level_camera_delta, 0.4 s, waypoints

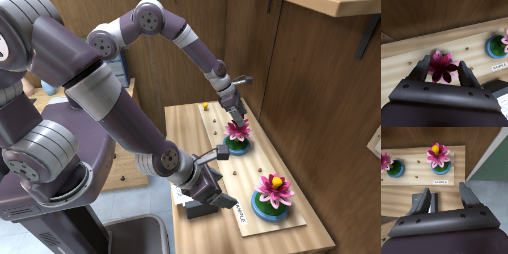R 59 460 312, 60 78 21, 33 0 -95, 69. L 182 519 684, 50 85 -14, -28 0 -96, 69. Base. Camera 699, -3 63 77, 100 5 0

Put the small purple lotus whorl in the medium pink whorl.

R500500500500500500500 L500506500499500501495 B500500500
